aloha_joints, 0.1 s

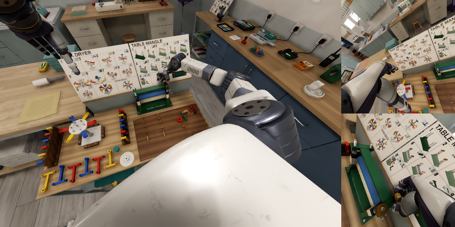R joints 42 54 -45 74 66 -49 -4, 636 -414 209, -1 -1 -100, 97 23 -1, 30, tips 13 24 124, 24 68 125, 6 68 125, -10 40 65, -21 39 58. L joints 105 18 -78 94 69 -96 73, 563 -6 568, 0 0 -100, -100 0 0, 96, tips 15 12 123, 21 -106 124, 4 -106 125, -13 -107 122, -28 -104 102. Torso joints 911. Base. Head -39 57. Camera 104 -45 783, 42 -34 -84, -63 -78 0
[1.831, 0.308, -1.359, 1.645, 1.210, -1.680, 1.278, 1.00, 0.015, 0.012, 0.123, 0.021, -0.106, 0.124, 0.004, -0.106, 0.125, -0.013, -0.107, 0.122, -0.028, -0.104, 0.102, 0.735, 0.936, -0.786, 1.289, 1.151, -0.862, -0.064, 0.31, 0.013, 0.024, 0.124, 0.024, 0.068, 0.125, 0.006, 0.068, 0.125, -0.010, 0.040, 0.065, -0.021, 0.039, 0.058, 0.911, 0.000, 0.000, 0.000, -0.676, 0.999]

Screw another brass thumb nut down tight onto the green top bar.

[1.832, 0.309, -1.358, 1.642, 1.212, -1.680, 1.275, 1.00, 0.015, 0.012, 0.123, 0.021, -0.106, 0.124, 0.004, -0.106, 0.125, -0.013, -0.107, 0.122, -0.028, -0.104, 0.102, 0.800, 0.902, -0.793, 1.126, 1.479, -0.942, -0.642, 0.30, 0.021, 0.026, 0.124, 0.024, 0.068, 0.125, 0.006, 0.068, 0.125, -0.010, 0.040, 0.066, -0.021, 0.039, 0.060, 0.910, 0.000, 0.000, 0.000, -0.678, 0.998]
